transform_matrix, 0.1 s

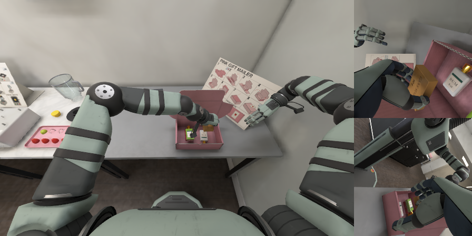R 465 -370 995, 2 31 -95, -59 77 24, 69, tips 12 -1 105, 18 80 105, 3 80 105, -11 81 102. L 485 -164 941, 41 0 -91, 0 100 0, 45, tips 12 -11 104, 17 -68 105, 3 -68 106, -11 -64 103. Base. Head 0 52. Camera 130 -2 1453, 61 0 -79, 0 -100 0
right matrix: -0.810 -0.586 0.021 0.465 -0.551 0.773 0.314 -0.370 -0.200 0.243 -0.949 0.995; gripper: 0.069; thumb: 0.012 -0.001 0.105; index: 0.018 0.080 0.105; middle: 0.003 0.080 0.105; ring: -0.011 0.081 0.102
left matrix: -0.914 0.004 0.406 0.485 0.004 1.000 -0.002 -0.164 -0.406 -0.001 -0.914 0.941; gripper: 0.045; thumb: 0.012 -0.011 0.104; index: 0.017 -0.068 0.105; middle: 0.003 -0.068 0.106; ring: -0.011 -0.064 0.103
base: 0.000 0.000 0.000
head: 0.000 0.908

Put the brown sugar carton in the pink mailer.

right matrix: -0.810 -0.586 0.020 0.465 -0.551 0.773 0.314 -0.370 -0.199 0.243 -0.949 0.995; index: 0.018 0.080 0.106; middle: 0.004 0.081 0.105; ring: -0.011 0.080 0.102
left matrix: -0.914 0.004 0.405 0.485 0.004 1.000 -0.002 -0.164 -0.405 0.000 -0.914 0.919; gripper: 0.030; thumb: 0.013 -0.032 0.101; index: 0.017 -0.056 0.104; middle: 0.004 -0.062 0.104; ring: -0.010 -0.061 0.102
